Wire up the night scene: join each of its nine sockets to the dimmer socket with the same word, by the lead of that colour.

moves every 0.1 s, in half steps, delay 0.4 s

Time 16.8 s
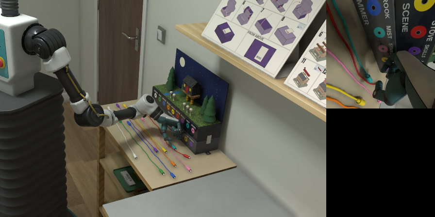C528 R535757652528572436591500541011t517529607i517566608m507543574r490540566l478539560e440711620

R498514501t500499500i499500500m500500501r500500501
R499504503t500501499i500498499m500501500r500501500
R507498506t500499500i500500501
R513496510
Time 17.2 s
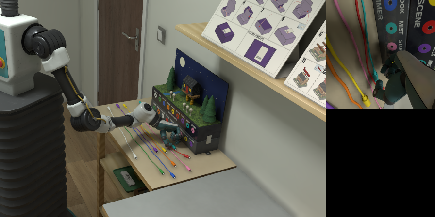C528 R535763649540572443582500558008t517530606i518564607m506543574r490540566l479539559e438711611

R510496509m500500501
R501500504
R498502501
R498502501t500505501i500494500
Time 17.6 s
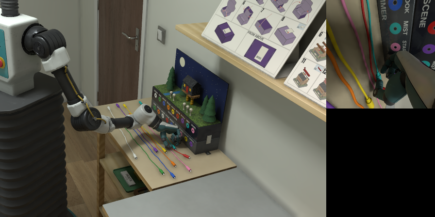C528 R536765649541572443581500558008t517531606i518564608m506544574r490541566l479539560e438711611

hold
Ri501494499
Rt501502500i501494500
Rt501500499i500499499
